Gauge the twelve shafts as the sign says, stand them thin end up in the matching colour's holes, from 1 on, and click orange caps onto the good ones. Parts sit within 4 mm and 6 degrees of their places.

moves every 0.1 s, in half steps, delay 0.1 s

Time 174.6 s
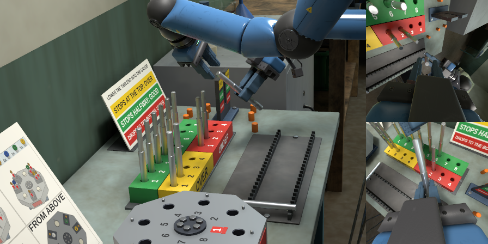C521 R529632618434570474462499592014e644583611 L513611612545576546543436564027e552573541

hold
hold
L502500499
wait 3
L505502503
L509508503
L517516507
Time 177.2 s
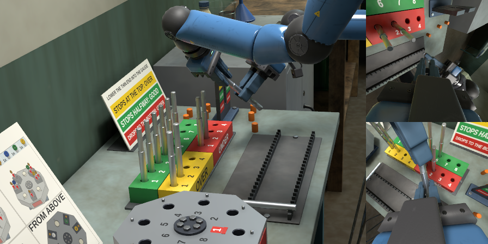C521 R529632618434570474462499592015e644583611 L520619615545577545543437564013e558576540

hold
L500496500
hold
L497498499
L490500495501498502500
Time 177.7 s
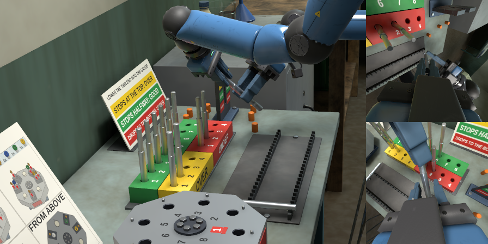C521 R529632618434570474462499592034e644583611 L520619615545577545543437565013e558576540

R501500497 L479500488497498505500
R502502487499502496500 L463500477493496511500
R501508472497506492500 L450502464491492516500
R501514445493510485500 L451500449487490519500
R503522421489514479500 L457496436487490519500
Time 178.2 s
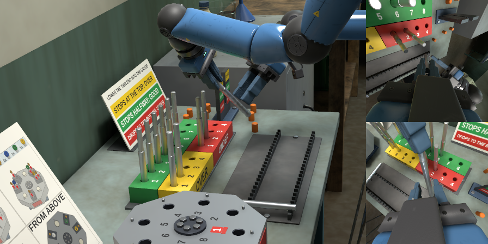C521 R529634613436573475465502594034e644583615 L511620609535584542546445570013e557576538

R505524408487516475500 L466494425487492519500
R505526403486518471500 L475492418487492519500
R502528400486518471500 L478490415487490519500
R504528399486518471500 L478490415488490521500
R504526399486518471500 L480494416488492521500
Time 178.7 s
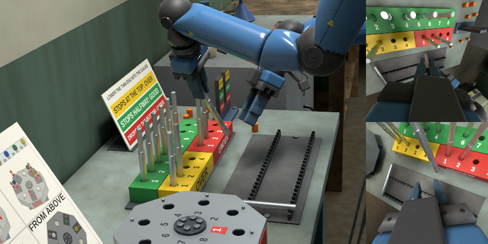C521 R530641588452584474483519597034e633586624 L503618587514593534548464580013e564581529

R504526399486518471500 L480496416487492519500
R504528399486518471500 L480496416485490520500
R505528401486520471500 L479496418486490522500
R505526401484520472500 L480498420488492521500
R505524401484518472500 L481500420487492519500
